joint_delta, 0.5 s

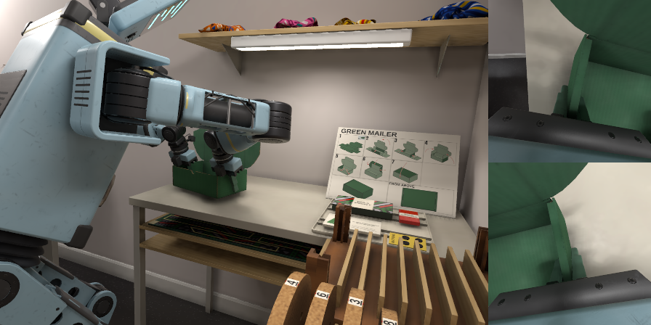R joints 111 24 -100 103 56 -74 82, 547 -67 39, 42 2 -91, 6 -100 1, 9. L joints 92 39 -78 112 47 -86 74, 531 168 37, 40 3 -91, 6 -100 0, 9. Torso joints 388. Base. Camera -256 -871 335, 72 67 -17, 69 -72 5

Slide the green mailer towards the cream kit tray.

R500500500497503499500499 L500499498501496499500499 B514461513
